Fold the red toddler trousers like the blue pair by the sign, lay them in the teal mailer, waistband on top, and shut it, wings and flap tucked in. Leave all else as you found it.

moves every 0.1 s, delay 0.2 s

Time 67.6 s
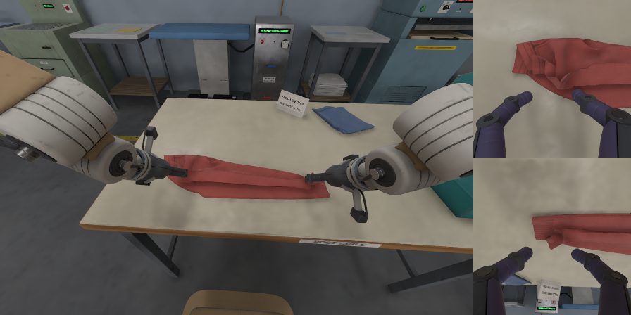C545 R565591324503585552400500506053t500465646i500535647e606500284 L460591329503585553600500494053t500535646i500465647e417498293

hold
L500499499
hold
hold
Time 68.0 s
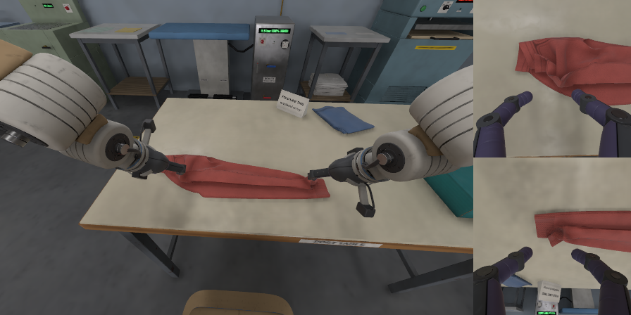C545 R565589324502586550400500506053t500465646i500535647e607499282 L459589329503587550600500494053t500535646i500465647e415496292

L500498500
hold
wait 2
B502500500
B510500500
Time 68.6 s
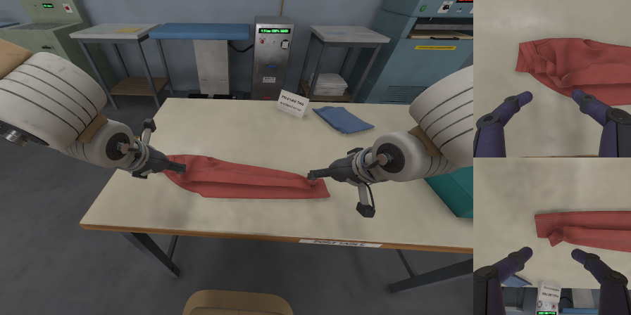C545 R565589324503586550400500506053t500465646i500535647e607498282 L460589329503587550600500494053t500535646i500465647e415496292

B521500500
B529500500
B534500500
R500498498 B534500500
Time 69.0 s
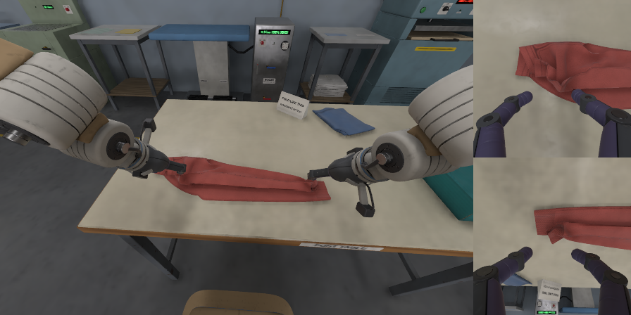C545 R565589324503586551400500506053t500465646i500535647e607499285 L460589330503587550600500494053t500535646i500465647e415496295

B530500500
B521500500
B511500500
hold
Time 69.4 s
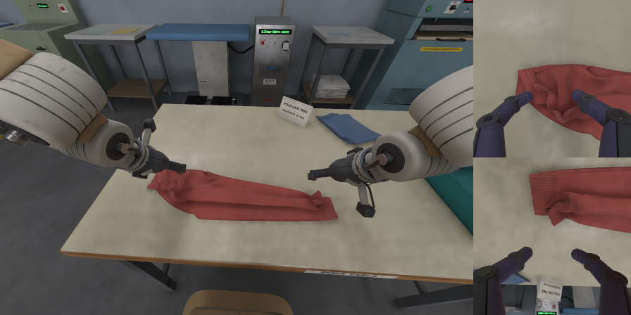C545 R566589323502587550400500506053t500465646i500535647e607498281 L459589329503587549600500495053t500535646i500465647e415496291

hold
hold
hold
hold
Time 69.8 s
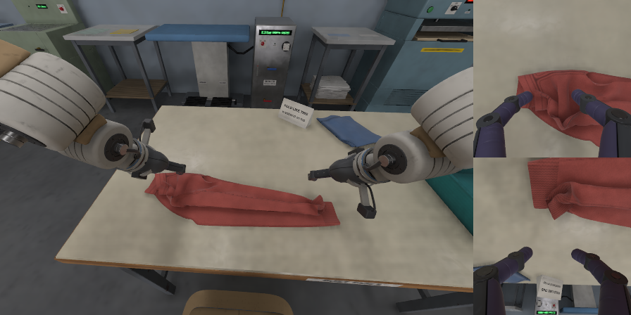C545 R566589323502586550400500506053t500465646i500535647e607498282 L460589329503587550600500494053t500535646i500465647e415496292

hold
hold
R498499499499496499500t500510500i500489500 L502499499499496499500t500489500i500511500
R496500499498492498500t500512500i500488500 L505500499498493498500t500488500i500512500
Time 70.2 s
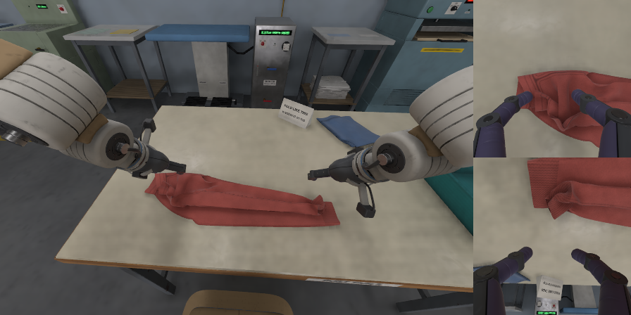C545 R566589323503586550400500506053t500465646i500535647e607498282 L460589329503587550600500494053t500535646i500465647e415496292

R494501499497490497500t500512500i500488500 L507501499497490498500t500488500i500512500
R493501499497489497500t500512500i500488500 L508501499497488497500t500489500i500512500
R492501499497488497500t500507498i500489497 L508501499497487497500t500496499i500506499
R492501498496486497500t500503500i500496500 L509501499496486497500t500486495i500521492
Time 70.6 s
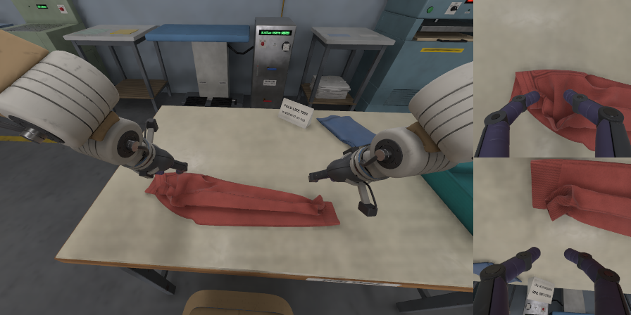C545 R564590323500588547400503495029t500477646i500523647e608499282 L461590329500588547600497506029t500523646i500477647e418496293

R492501498496485497500t500506498i500491497 L509501499496486496500t500497499i500505498
R491501499496484496500t500515494i500479491 L510501499496485496500t500487496i500517493
R490501499496484496500t500502500i500496499 L510502499496484496500t500505503i500493504
R489502499495483496500t500507498i500488496 L511502499495483496500t500496499i500506499
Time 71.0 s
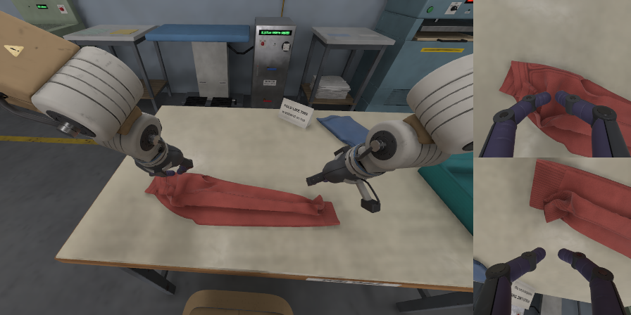C545 R560591323495591542404507474012t500485645i500514645e609501282 L465591329495591542596493526005t500513644i500490643e424496295

R489502499495483496500t500493504i500511505 L511502499495483495500t500507503i500491505
R489502498495482495500e493499504 L511502499495482495500
R489502498495481495500 L511502500495482495500
R489502499495482495500t500497501 L510502500495482495500i500496501
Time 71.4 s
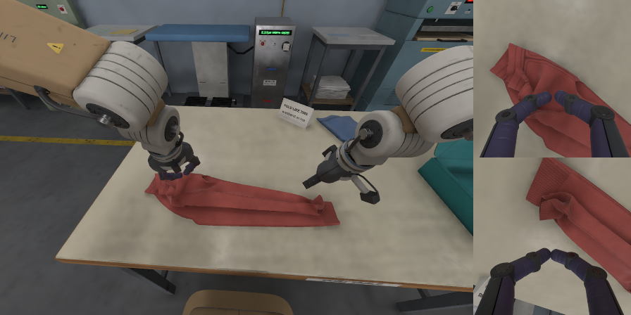C545 R556592323491594534414510450002t500489644i500508644e607502284 L470592329492594533586490550006t500513645i500490645e430498297

R488502499495482496500 L511502499495481495500
R488502499494481496500 L511502499495481495500
R489502499495481495500 L511502499495482496500e512506504
R489502499495482495500 L511502500495482496500e511507504
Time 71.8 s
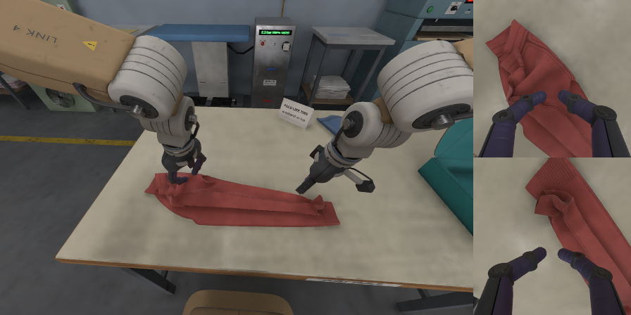C545 R551594322490597524431511429015t500484646i500515646e603502286 L475594329491597524569489572015t500516646i500485647e435501299

R488501498495482496500 L510502500495482495500e508508504
R488502498495483496500 L510503499495483495500
R489502499496484496500 L509502499496484496500
R490502499496484496500 L509502499496484496500
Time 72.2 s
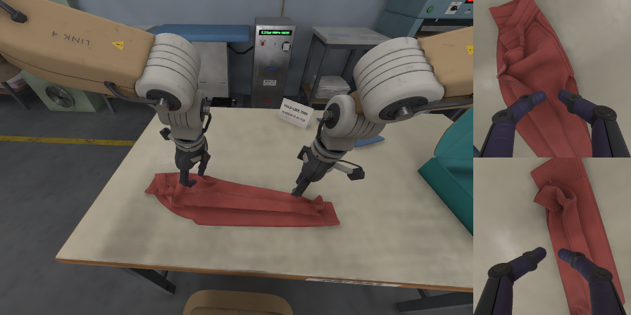C545 R546595322492599514453508412015t500484646i500516646e597502289 L479595329492599514547491588015t500516646i500484647e439504300

R491501499496485496500 L509502499496485496500
R491501499496486496500 L508501500496486496500
R492501499497487497500 L508501499496487496500
R492501499497488497500 L507501499497488497500
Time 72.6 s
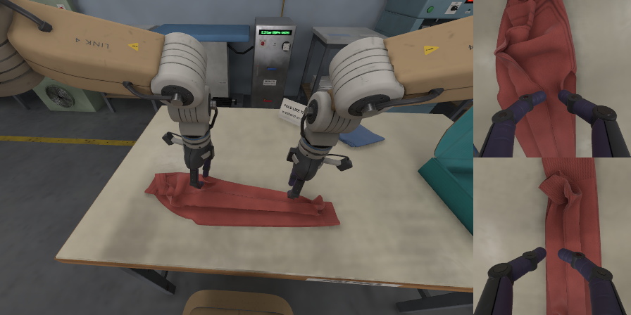C545 R543596322495600507472505404015t500484646i500516646e589502291 L483596329495600507528495596015t500516646i500484647e441507302

R493500499497489497500 L506501499497489497500
R494500499498491498500 L505500499498491498500
R497500499499495499500 L502499499499495498500
hold
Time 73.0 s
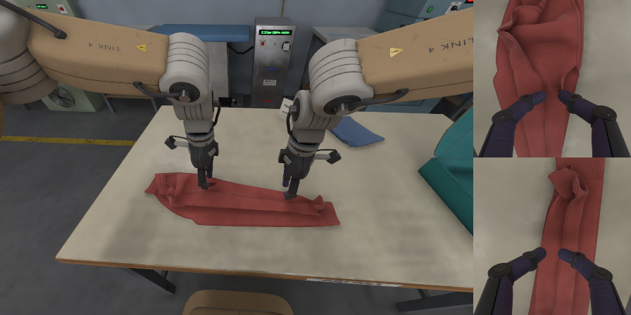C545 R539597321499600501492501400015t500484646i500516646e582503292 L486597329499600501508500600015t500516646i500484647e442510303

L500499499500500500500
hold
hold
hold
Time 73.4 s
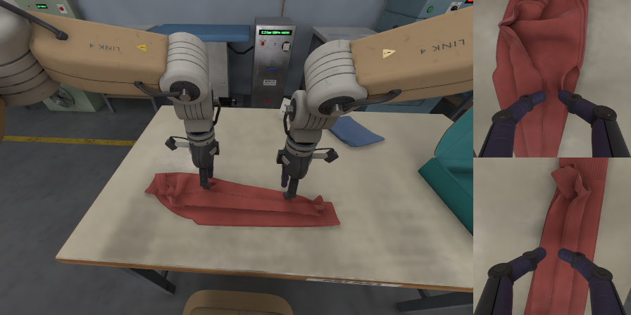C545 R539598321500600500495500400015t500484646i500516646e580503292 L487598329500600500505500600015t500516646i500484647e442510303

hold
hold
R500498500 L499499499
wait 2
L500499499
hold
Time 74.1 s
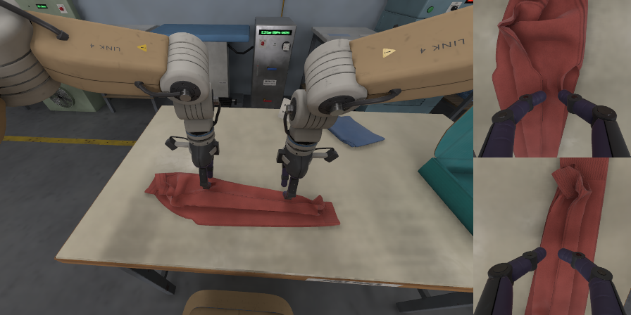C545 R539597322500600500495500400015t500484646i500516646e580503292 L487598329500600500506500600015t500516646i500484647e442511303

R500501498499500500500 L500501498499500500500
R500506497498500500500 L500505496498500500500
R500510497496500500500 L500509495496500500500
R500511497495500500500 L499511495495500500500
R500510498495500500500e493508504 L499511496495500500500
R500510498495500500500 L499510497495500500500
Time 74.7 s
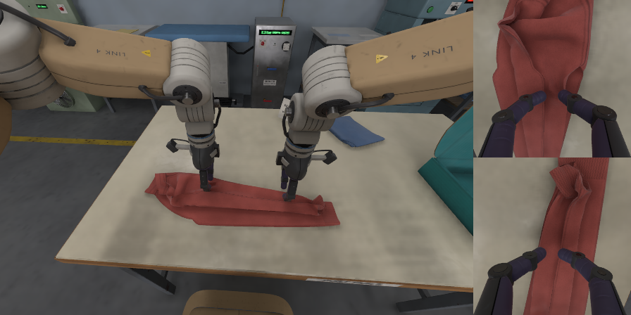C545 R539599321500600498495498400015t500484646i500516646e579505293 L487599328500600498506502600015t500516646i500484647e443512304

R500508498 L500508498
R500507498 L500507498
R500505498 L500505498
R500503499 L500503499
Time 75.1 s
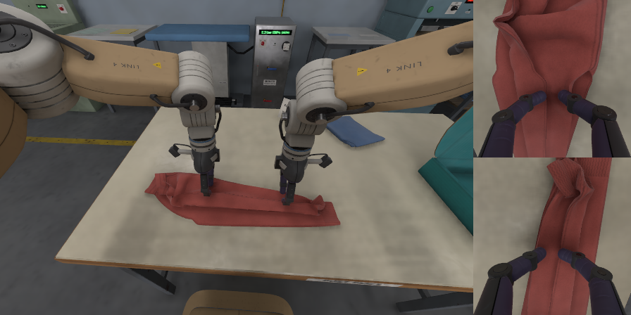C545 R539605321500600490495490401015t500484646i500516646e577508295 L487605327500599490506510599015t500516646i500484647e444516305

R500501499
hold
hold
hold
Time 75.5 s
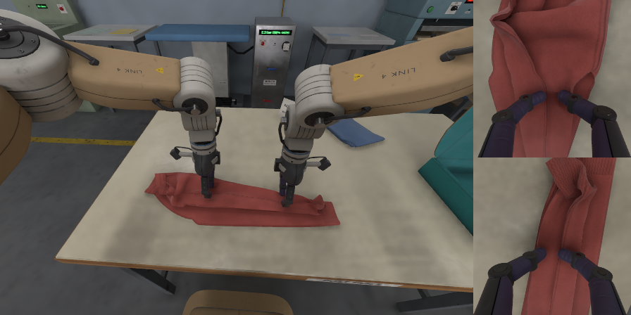C545 R539607320500600490495490401015t500484646i500516646e577509295 L487606327500600490506510599015t500516646i500484647e444517305

hold
Rt500498500i500501500 Lt500502501i500499500
R500500498t500484500i500515500 L499500497501500500500t500516501i500486500
R499500496502500500500t500468499i500531499 L499500496502500500500t500531499i500470499
R499499495t500459498i500541498 L500500495502500500500t500548497i500454497
R500499495502500500500t500463496i500537496 L500500495502500500500t500554493i500448493
R500500496502500500500t500485498i500522497 L499500495t500545491i500459492
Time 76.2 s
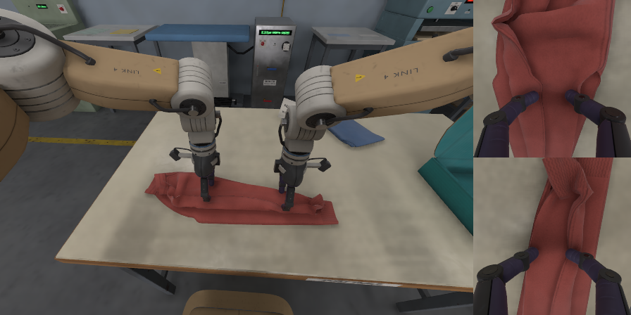C545 R539607320500600492495492400050t500466646i500533647e578509295 L487606326500600492506508600048t500533646i500468647e444517305

R500499496502500500500t500505501i500499500 L499500496501500500500t500528491i500490499
R500498495502500500500t500512503i500489502 L499499495501500500500t500511495i500509503
R500498494i500488503 L500499495501500500500t500486506i500514505
R500499495501500500500 L500498495501500500500t500479508i500510503
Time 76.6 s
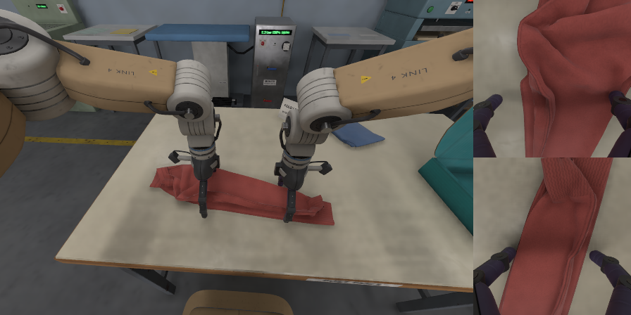C545 R539607318500600495495495400095t500446644i500557644e579508295 L487607325500600494506506600126t500584637i500427642e442517305

R500499496501500500500 L499499495501500500500t500479508
R500499496t500501500 L499499495t500486503
R500499495501500500500i500499500 L499499495501500500500t500489502
R500499495 L499500495t500490501
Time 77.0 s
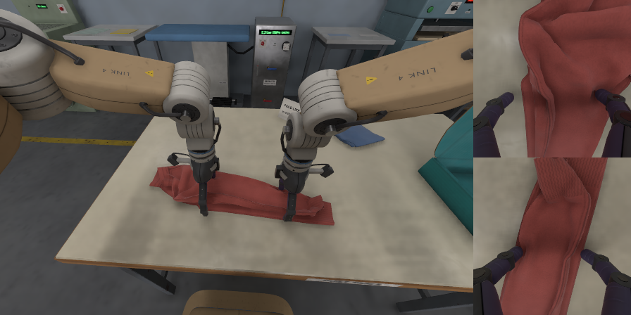C545 R539607317500600496495496400079t500452646i500548647e580508295 L487607323500600496506504600110t500566645i500439646e441516305

R499499496501500500500 L500500495t500493500
R499499496 L500500495
R500499495 L499500495500500500500t500497499
R500499495 L499500495
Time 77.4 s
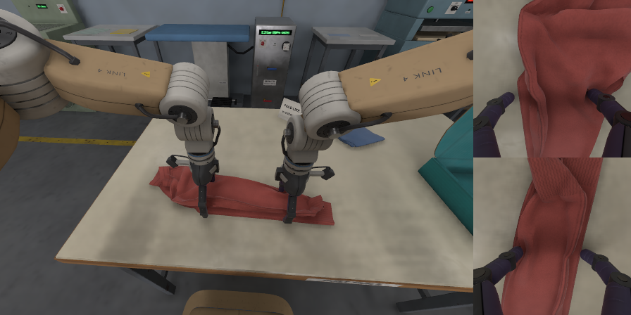C545 R539607316500600497495497400078t500452646i500547647e581508294 L487607322500600497506503600101t500557646i500439646e440516305

R500499495501500500500 L500499495t500499500
R500499496 L500499495500500500500t500501501
R500498496 L500499495t500502501
R499498496 L499499495t500502501
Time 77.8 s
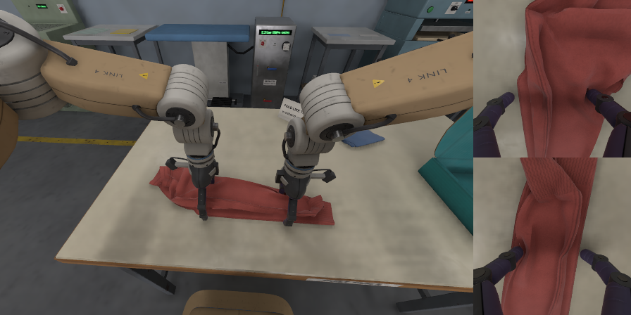C545 R539607314500600498495498400078t500452646i500547647e581507294 L486607321500600498506502600100t500556645i500439646e440516305

R499499496 L499499496500500500500t500501501
R500499496 L500499496t500501501
L500499495
R500499499 L499499495500500500500
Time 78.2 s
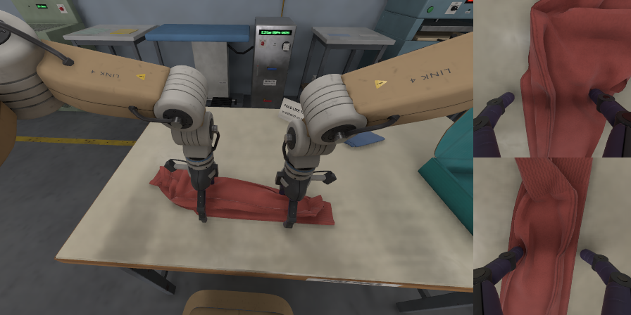C545 R539607313500600498495498400078t500452646i500547647e581507294 L486607319500600498506502600104t500560646i500439646e439516305

L499500496
L500500496
L500499495500500500500
L499499495
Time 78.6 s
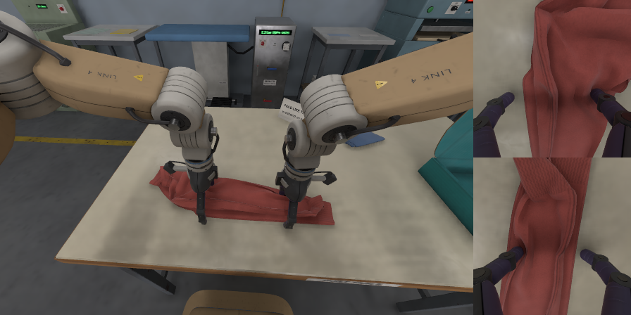C545 R539607313500600498495498400078t500452646i500547647e581507294 L486607318500600499506501600105t500561646i500439646e438516305

L499499495500500500500
L500499495t500498500
L500499496
hold
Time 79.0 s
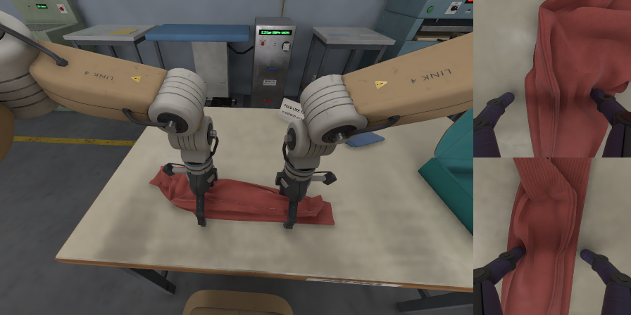C545 R539607313500600498495498400078t500452646i500547647e581507294 L486607316500600499506501600105t500561646i500439646e438516305

hold
R500497499501500500500 L500497498
R500494499 L500495498
R500493499 L500494499
R500492498 L500493499501500500500
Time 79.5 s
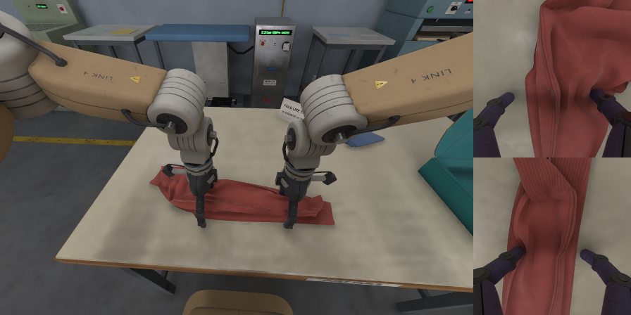C545 R539607313500600499495499400078t500452646i500547647e581507294 L486607316500600499506501600104t500561646i500439646e438516305

R500492499 L500492499t500501500
R500492499 L500492499
L499495499
L499497499
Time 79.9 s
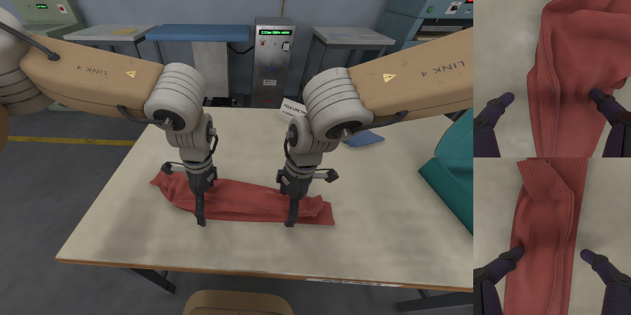C545 R539604313500600499495499400078t500452646i500547647e582505293 L486604316500600500506500600104t500560646i500439646e438514305

R500498499501500500500
hold
hold
R500497499t500505500i500494500 L500496499t500494500i500507501
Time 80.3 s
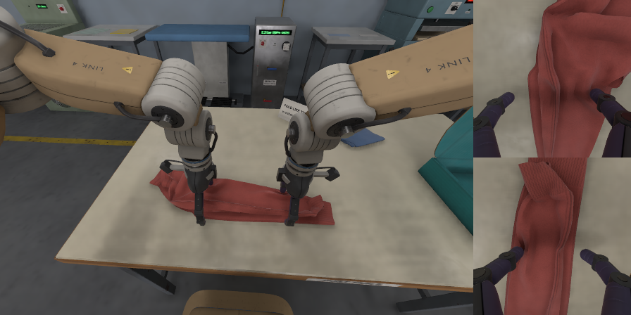C545 R539603313500600499495499400078t500452646i500547647e582505293 L486603316500600500506500600104t500561646i500439646e437514304

R500494499t500511500i500488500 L500494499t500488500i500513501
R500492499t500511500i500488500 L500493499i500513500
R499493499t500512500i500488500 L500493500t500492500i500512500
R497494500t500511500i500488500 L501493501t500496500i500511500
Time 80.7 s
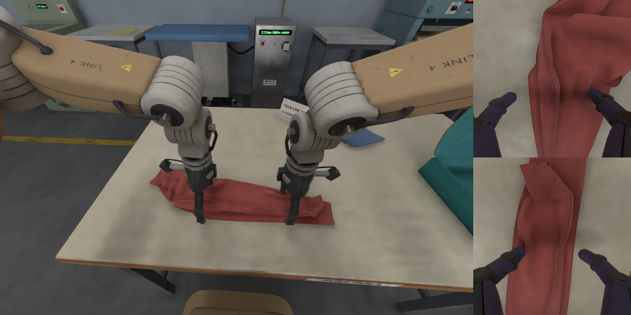C545 R539602313500600500495500400069t500457646i500542647e582504293 L486602316500600500506500600094t500555646i500445647e437513304

R495494501t500511500i500488500 L501494502t500497500i500512500
R493495501t500511500i500488500 L501495504t500495500i500512500
R492495502t500512500i500488500 L501495505t500492500i500512500
R491495502t500503499i500494498 L502495505t500491500i500512500
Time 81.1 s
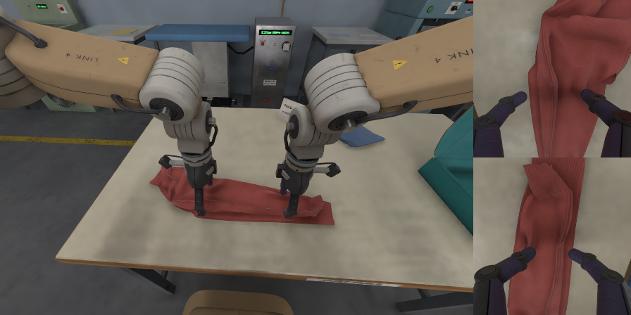C545 R537600313500600500495500400040t500471646i500528647e581503292 L486600317500600500506500600071t500547646i500459647e437512304

R490495502t500513495i500479492 L502495505t500489500i500512500
R491496502t500503499i500495498 L502496506t500488500i500512500
R491497502t500513496i500482493 L501497506t500488500i500511500
R492498502t500497503i500507504 L501498505t500488500i500505500
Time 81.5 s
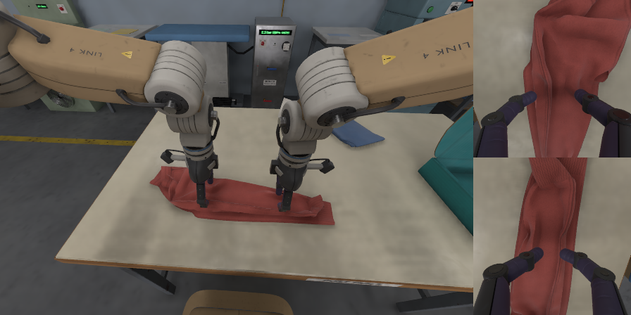C545 R534598314500600500495500400018t500481645i500516645e578502292 L487598319500600499506501600048t500537646i500473647e439511303

R493498502t500503499i500495499 L501498503t500487500i500505500
Rt500494503i500511505 L501498502501500500500t500496499i500507498
Ri500507503 Lt500488495i500522491
Lt500496499i500505499
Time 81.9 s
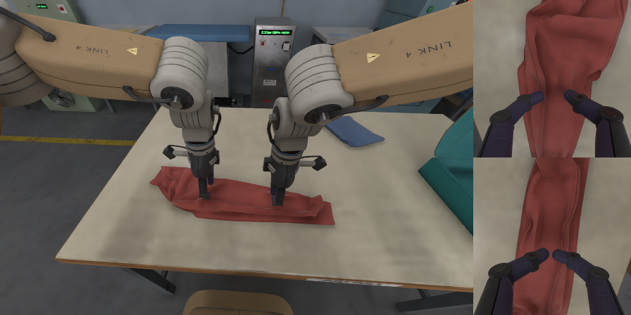C545 R530598316500600500495500400006t500487644i500509644e575503292 L488598322500600499506501600024t500522646i500482647e440511303

Lt500489497i500511496
R499499499 Lt500502503i500489505
R497503502 L499503501t500503502i500490503
R494508504 L498508504e503503501
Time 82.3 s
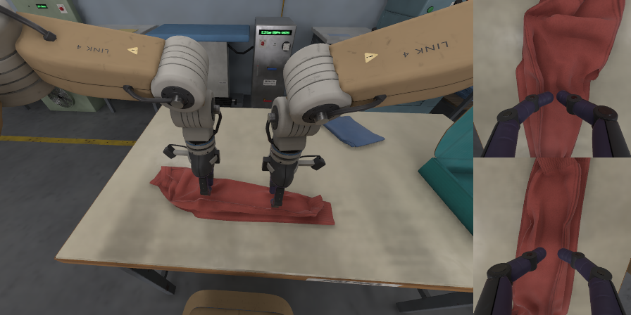C545 R530598316500600500495500400015t500484646i500515647e575503292 L488598322500600500506500600003t500513644i500494643e440511303

R492511506 L497511506
R492511506 L498511506
R495511503 L499511503
R498510501 L499510500
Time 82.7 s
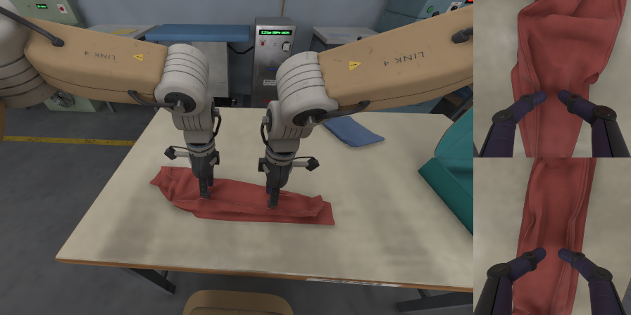C545 R528601318500600500495500400016t500484646i500516647e572505293 L487601324500600500506500600015t500516646i500485646e441512304

R499509499 L499508499
R500507499e496503501 L500507499
R500504498e496501500 L500505498
R500502498e498503501 L500503497
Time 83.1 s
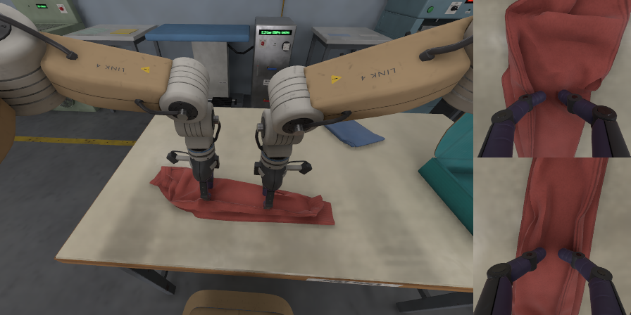C545 R526606319500600500495500400016t500484646i500516647e569509295 L487605325500600500506500600016t500516646i500484646e441515305

R501501498
L500501498
Li500499501
R500501499t500500501
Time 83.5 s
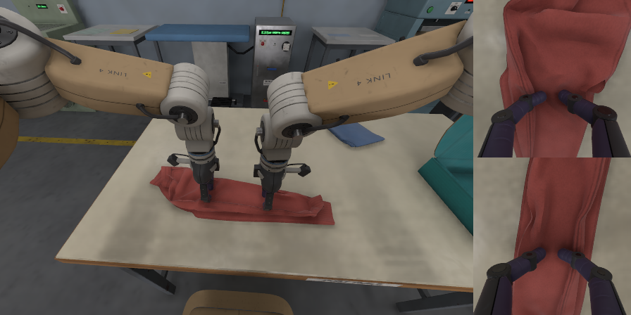C545 R526607319500600500495500400015t500483646i500515646e569509295 L487607325500600501505499600015t500517646i500485646e441516305

hold
Ri500502501
hold
Li500498501
Ri500511500
Ri500530500
Ri500544502
Ri500540501
